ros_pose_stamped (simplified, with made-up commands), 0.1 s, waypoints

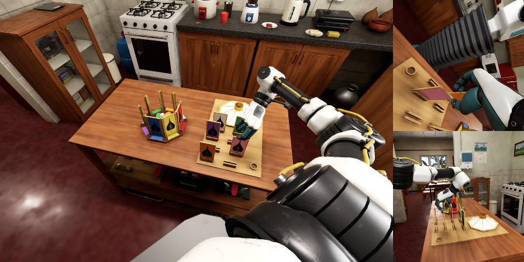R 320 -465 976, 29 32 -90, -64 77 7, 23, tips 15 28 124, 24 66 125, 6 66 126, -10 40 66, -22 39 60. Base. Head -35 50. Camera 53 -51 1542, 52 -37 -77, -58 -82 0
pose: {position: {x: 0.3196, y: -0.4647, z: 0.9763}, orientation: {x: -0.325, y: 0.919, z: 0.107, w: 0.194}}
gripper: {position: 0.0230}
thumb: {thumb_x: 0.0150, thumb_y: 0.0278, thumb_z: 0.1241}
index: {index_x: 0.0237, index_y: 0.0657, index_z: 0.1253}
middle: {middle_x: 0.0061, middle_y: 0.0659, middle_z: 0.1256}
ring: {ring_x: -0.0099, ring_y: 0.0401, ring_z: 0.0660}
little: {little_x: -0.0216, little_y: 0.0392, little_z: 0.0597}
base: {forward: 0.0000, left: 0.0000, turn_left: 0.000}
head: {pan: -0.615, tilt: 0.874}

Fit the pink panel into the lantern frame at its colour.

pose: {position: {x: 0.3196, y: -0.4647, z: 0.9383}, orientation: {x: -0.325, y: 0.920, z: 0.105, w: 0.194}}
gripper: {position: 0.0231}
thumb: {thumb_x: 0.0141, thumb_y: 0.0267, thumb_z: 0.1238}
index: {index_x: 0.0237, index_y: 0.0665, index_z: 0.1254}
ring: {ring_x: -0.0099, ring_y: 0.0401, ring_z: 0.0659}
little: {little_x: -0.0212, little_y: 0.0393, little_z: 0.0592}
base: {forward: -0.0003, left: -0.0005, turn_left: 0.001}
head: {pan: -0.608, tilt: 0.873}
